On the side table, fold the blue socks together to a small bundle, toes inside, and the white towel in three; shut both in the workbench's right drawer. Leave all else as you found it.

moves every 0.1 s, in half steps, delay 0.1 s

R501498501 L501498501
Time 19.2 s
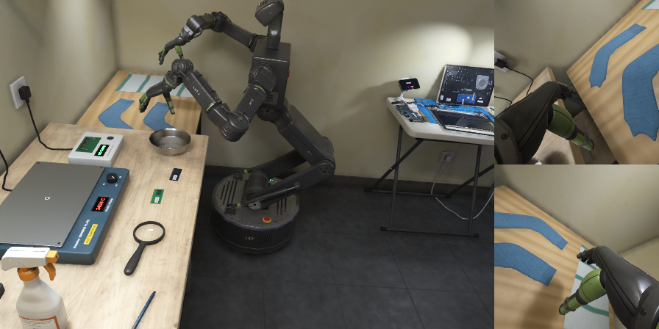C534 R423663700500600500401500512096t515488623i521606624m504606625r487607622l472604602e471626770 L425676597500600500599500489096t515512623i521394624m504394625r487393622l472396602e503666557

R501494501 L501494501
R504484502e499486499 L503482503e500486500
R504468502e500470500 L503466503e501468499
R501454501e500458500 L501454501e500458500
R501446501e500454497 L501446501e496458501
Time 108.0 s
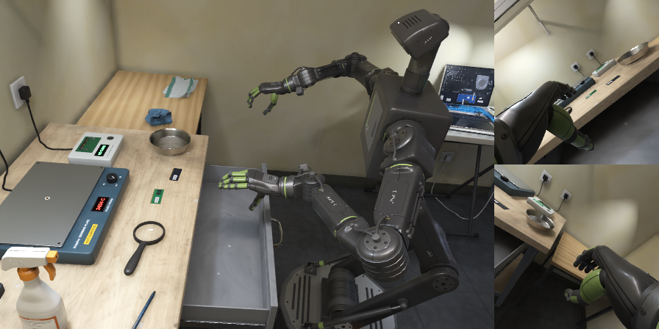C534 R525662595463593503408463507050t515514624i521579625m504579626r488580622l472582609e625626640 L507671465443581510579558483096t515512623i521394624m504394625r487393621l472396602e579637384

L480470511494504464500
L480468511493506466500
L480468511493506466500
L487476509495504472500
L497488506498502486500
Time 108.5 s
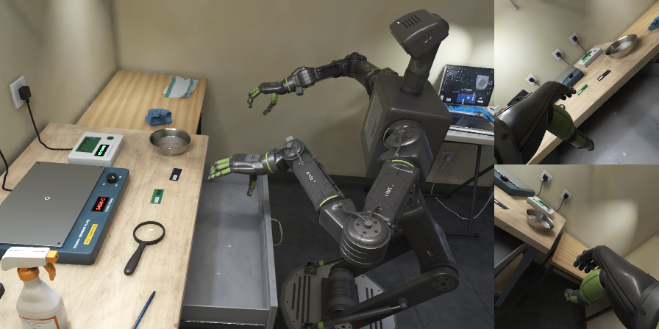C534 R525663595463593503408463507050t515514624i521579625m504579626r488580622l472582609e626626640 L502663468471596507593529476096t515513623i521394624m504394625r487393621l472396602e568633389

hold
hold
hold
hold
hold
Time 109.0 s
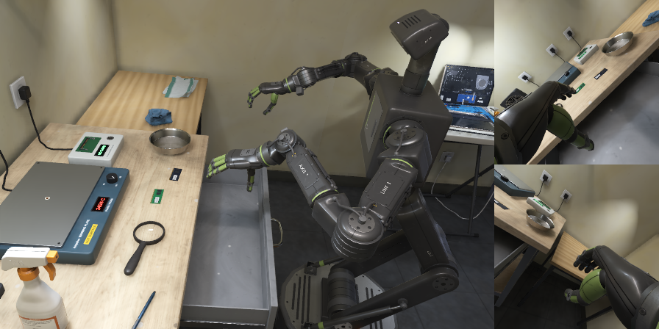C534 R525662595463593503408463507050t515514624i521579625m504579626r488580622l472582609e626626640 L502663469475597506594526476096t515513623i521394624m504394625r487393621l472396602e568633390

hold
hold
hold
L501498499
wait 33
B501497501
B503492503
B505486506
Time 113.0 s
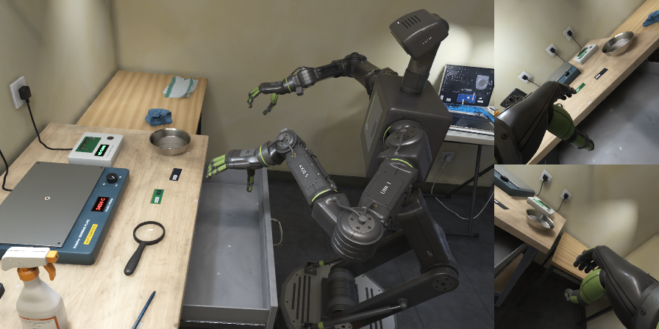C534 R525662595463593503408463507050t515514624i521579625m504579626r488580622l472582609e625626641 L502663469475597507594526476096t515513623i521394624m504394625r487393621l472396602e568633391

B507480509
B509475511
B511470513
B513465516
B515460518
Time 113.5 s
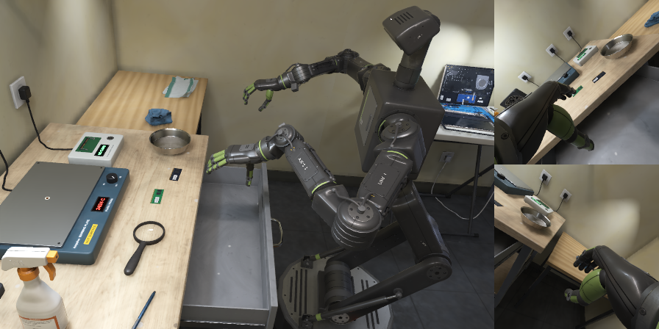C534 R519662604463593502407463504050t515514624i521579625m504579626r488580622l472582609e616626656 L501663477475597506594526480096t515513623i521394624m504394625r487393621l472396602e570633403

B516455520
B518451521
B519448523
B521443525
B522440527
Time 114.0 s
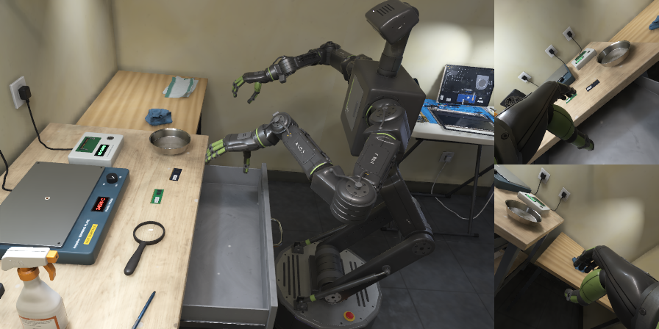C534 R506662622463593499407463496050t515514624i521579625m504579626r488580622l472582609e598626682 L498663494474597504596526487096t515513623i521394624m504394625r487393621l472396602e573633426

B523438527
B524436528
B525434529
B526433530
B526431530
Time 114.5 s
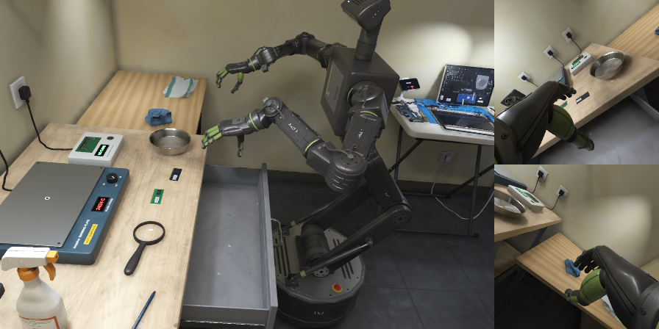C534 R487662644463593495408463486050t515514624i521579625m504579626r488580622l472582609e571626714 L492663516474597501597526497096t515513623i521394624m504394625r487393621l472396602e574633457

B526431530
B526432530
B526433530
B525434530
B524435529
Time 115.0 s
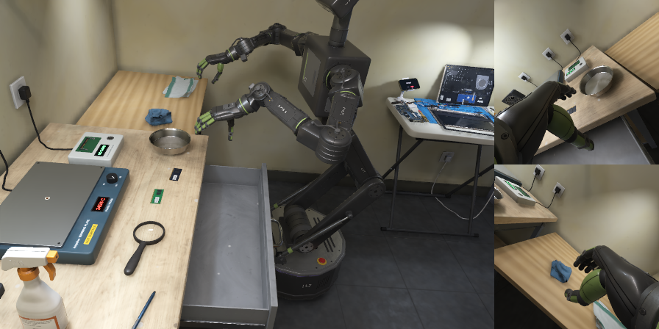C534 R463663665464593490410463476050t515514624i521579625m504579626r488580622l472582609e540626744 L483663539474597498596526508096t515513623i521394624m504394625r487393621l472396602e572633489

B524436528
B523439527
B522442526
B520445524
B519448523
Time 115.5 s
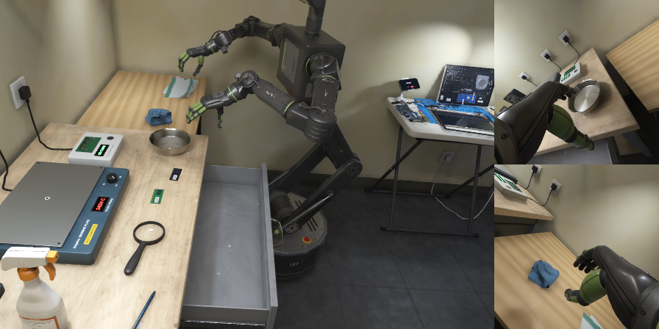C534 R440663682465593487413463467050t515514624i521579625m504579626r488580622l472582609e509626767 L473663558475597495595526518096t515513623i521394624m504394625r487393621l472396602e566633517

B518452521
B516457519
B514462517
B512467514
B510473512
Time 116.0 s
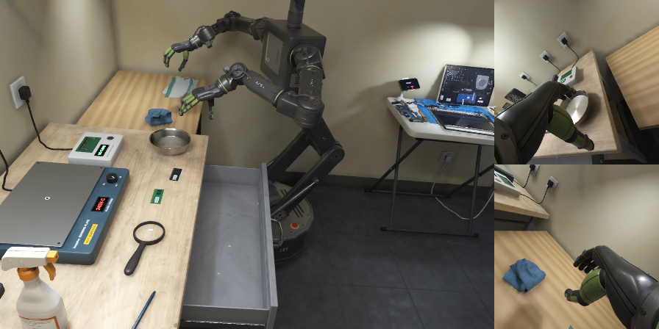C534 R423663692466593484416463461050t515514624i521579625m504579626r488580622l472582609e487626781 L465663571475597493593526525096t515513623i521394624m504394625r487393621l472396602e561633536

B508477510
B506483508
B504489505
B502494503
L503498497
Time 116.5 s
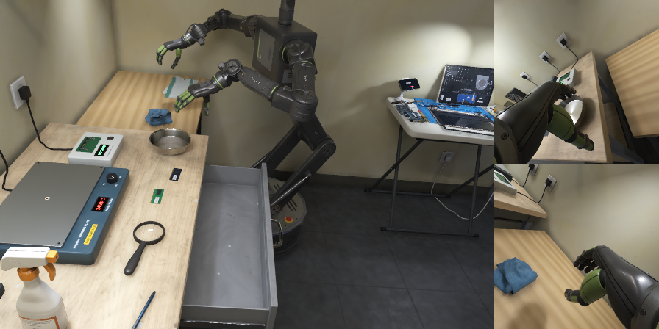C534 R416663696467593483417463458050t515514624i521579625m504579626r488580622l472582609e478626786 L461663576475597492593526528096t515513623i521394624m504394625r487393621l472396602e559633542

hold
hold
hold
hold
hold
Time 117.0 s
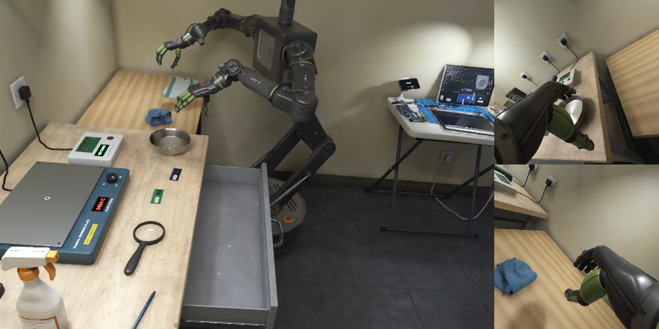C534 R416662695467593483417463458050t515514624i521579625m504579626r488580622l472582609e478626786 L461663575475597492592526528096t515513623i521394624m504394625r487393621l472396602e559633543

L498500507
L482510536500504497500
L462522568500506494500
L451526586500508494500
L450526587500508494500
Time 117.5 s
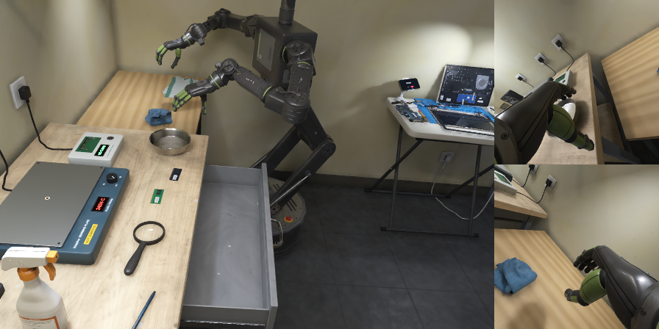C534 R416662695467593483417463458050t515514624i521579625m504579626r488580622l472582609e478626786 L456666585478597493594523525096t515513623i521394624m504394625r487393621l472396602e545639546

L453526587502508493500e409526540
L454526586502508493500e413520545
L453526585500508494500
L451526586500508494500
L451528586502508496500
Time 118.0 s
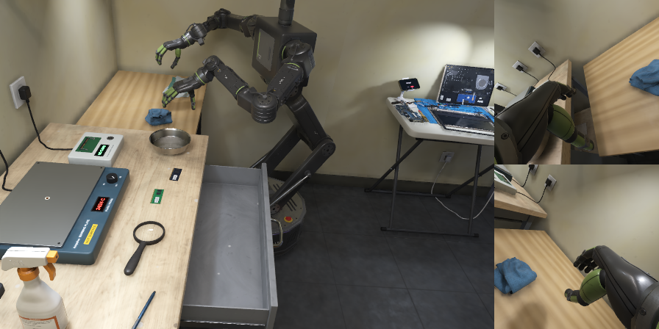C534 R416662695467593483417463458050t515514624i521579625m504579626r488580622l472582609e478626786 L442674609484599496597517518096t515513623i521394624m504394625r487393621l472396602e521646560

L451526586502510496500
L454528586502510493500e437508567
L453526585500508494500e439502570
L451526586502508496500e443504574
L451528586503508494500
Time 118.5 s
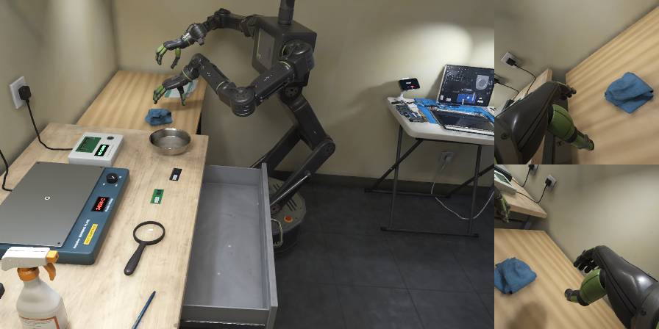C534 R416662695467593483417463458050t515514624i521579625m504579626r488580622l472582609e478626786 L428682632490599497599510510096t515513623i521394624m504394625r487393621l472396602e504648579

L453526585503508494500
L453526585502508496500
L453526585500508494500e458490593
L456524579502508496500e461472582
L473512547501504499500e475474550
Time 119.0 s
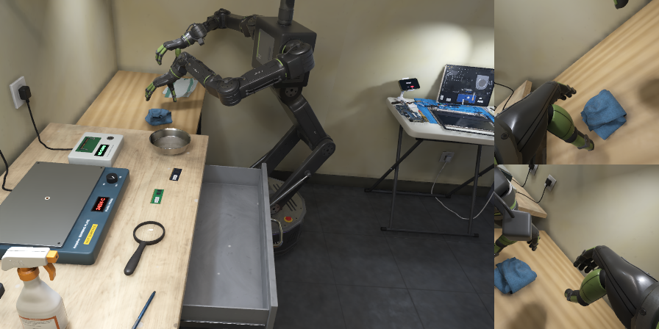C534 R416663696467593483417463458050t515514624i521579625m504579626r488580622l472582609e478626786 L415690656496600499600504503096t515513623i521394624m504394625r487393621l472396602e493646602

hold
L502498496
hold
hold
hold
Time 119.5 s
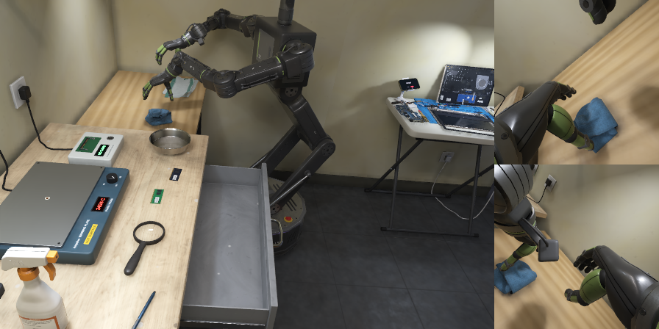C534 R416662695467593483417463458050t515514624i521579625m504579626r488580622l472582609e478626786 L412692659497600500600503502096t515513623i521394624m504394625r487393621l472396602e492645604

L503498500
hold
hold
hold
hold
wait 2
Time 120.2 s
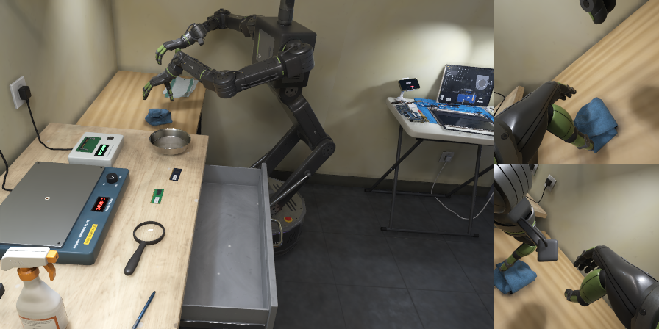C534 R416663695467593483417463458050t515514624i521579625m504579626r488580622l472582609e478626786 L412692660497600500600503502096t515513623i521394624m504394625r487393621l472396602e492645604

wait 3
L504540502e498502507
L504582504e504516516
L504594504e508530523
L504584507
L504566504
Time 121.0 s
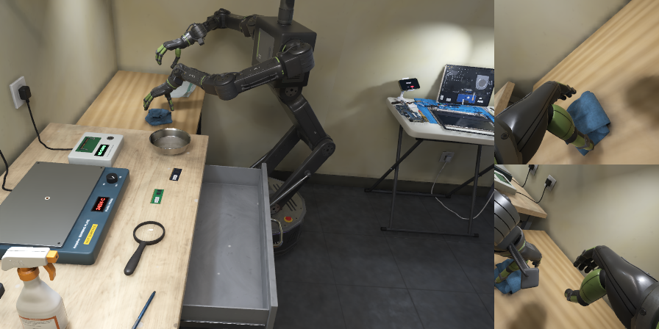C534 R415663695467593483417463458050t515514624i521579625m504579626r488580622l472582609e478626786 L413710661497600500600503502096t515513623i521394624m504394625r487393621l472396602e493650607

L503548500
L503524497
L503506497
hold
Lt500489502i500508501m500507500r500506500l500504502
Lt500482501i500515501m500513500r500512500l500509505
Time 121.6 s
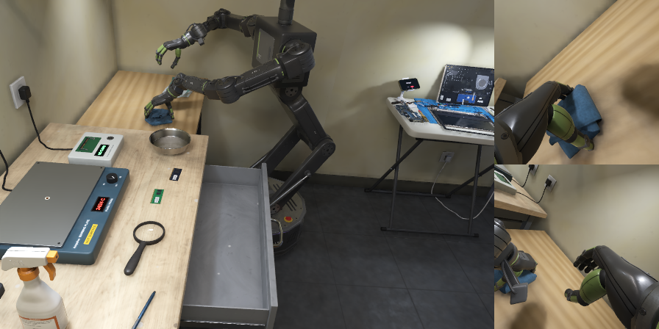C534 R416662695467593483417463458050t515514624i521579625m504579626r488580622l472582609e478626786 L413717661496600500600504502096t515512623i521394624m504394625r487394621l472396602e494653610

Li500514501m500513501r500512500l500508504
Lt500486501i500512500m500513501r500512500l500506503
L501502499t500485500i500512500m500512500r500512500l500508503
Lt500485501i500512500m500512500r500512500l500508502
Li500512500m500512500r500512500l500510502
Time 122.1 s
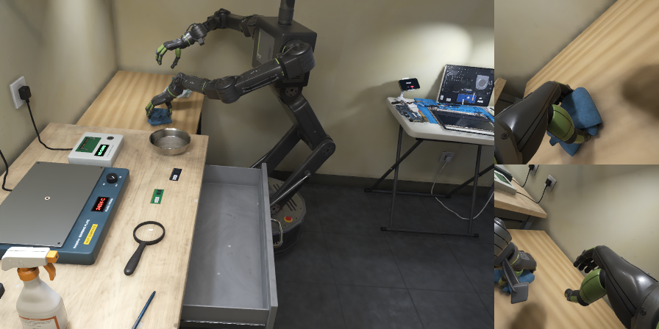C534 R416662695467593483417463458050t515514624i521579625m504579626r488580622l472582609e478626786 L413716661497600500600503502066t514495624i521416625m504413625r487413622l472408608e494653610

Lt501488500i500512500m500512500r500512500l500513500
Lt501490500i500512500m500512500r500512500l500512500
Lt501490500i500505500m500511500r500505500l500511500
Lt501489500i500504500m500505500r500505500l500505500
Lt501489500m500504500r500503500l500505500
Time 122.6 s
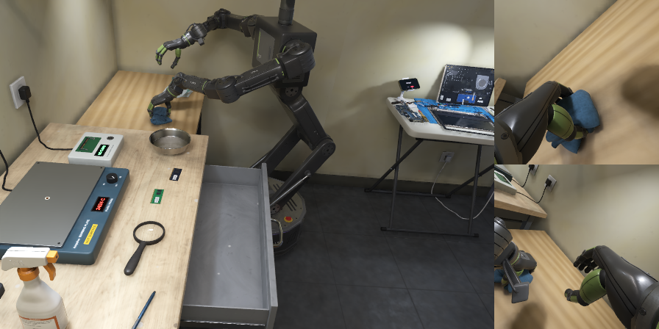C534 R416663695467593483417463458050t515514624i521579625m504579626r488580622l472582609e478626786 L413716661497600500600503501042t514486625i521430626m504430625r487428622l473426609e494653610

Lt501492499i500505499m500502499r500508500l500508500
Lt503473494i500516496m500509498r500509500l500509500
Lt505457484i499525492m500514496r500508500l500508500
Lt505456481i499525491m500514496r500506500l500505500
L504496499t504471487i499519493m500511497r500506500l500505500
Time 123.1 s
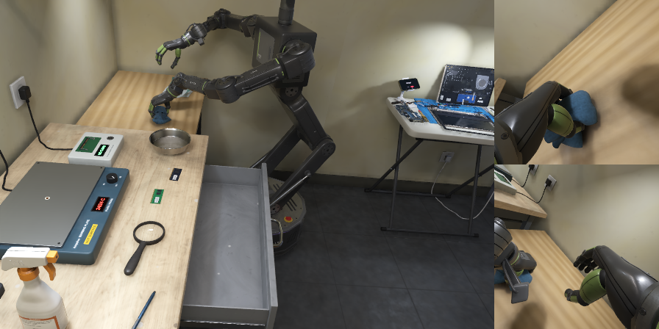C534 R415663695467593483417463458050t515514624i521579625m504579626r488580622l472582609e478626786 L413717661497600500600503502012t515467622i520440624m504439623r487438622l473437609e494653610

L504472499t503480492i500515495m500508498r500506500l500505500
L503444497t502486496i501513497m500506499r500506500l500505500
L503428497t501492498i501509499m500505500r501506499l500505500
L505426493t501495499i501508499m500504500
L505424482t500495499i500507499r500505499l500504500e490462471
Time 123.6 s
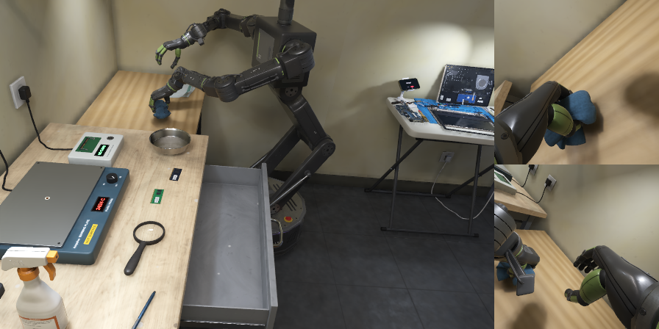C534 R416663695467593483417463458050t515514624i521579625m504579626r488580622l472582609e478626786 L413705661496600500600504502014t515470623i521441625m504442625r487444622l473444609e493648605

L507420472t500495500i500506499r500505499e490450460
L509420459t500496500i500505499m500503500e496448452
L510418449i500504499l500501500e501446448
L511420447r500503500l500502500e505450449
L512428451t500494499e507456455
